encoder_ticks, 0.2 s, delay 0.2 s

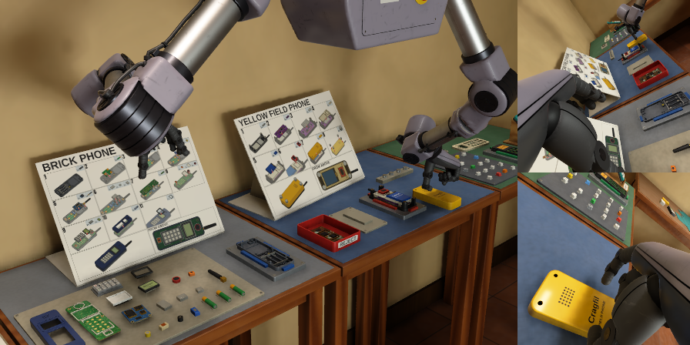R joints -26 21 80 -19 -63 115, 180 -532 43, 0 0 -100, -13 -99 0, 34, tips 15 13 112, 24 80 113, 5 43 74, -11 40 66, -27 38 59. L joints -18 53 125 90 -68 -58, 320 281 293, 0 -17 -99, -18 97 -17, 96, tips 15 12 123, 26 -105 124, 5 -106 125, -16 -106 122, -40 -102 103. Torso joints 736. Base. Camera -832 924 767, 73 -58 -36, -63 -78 -3
1748,2289,2955,1836,1326,3362,34,15,13,112,24,80,113,5,43,74,-11,40,66,-27,38,59,1846,2653,3469,3067,1271,1386,96,15,12,123,26,-105,124,5,-106,125,-16,-106,122,-40,-102,103,736,0,0,2048

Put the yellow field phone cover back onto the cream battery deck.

1780,2272,2879,1811,1374,3368,44,15,6,121,24,87,122,5,43,74,-11,40,66,-27,38,59,1846,2654,3469,3068,1271,1386,96,15,12,123,26,-105,124,5,-106,125,-16,-106,122,-40,-102,103,736,0,0,2048
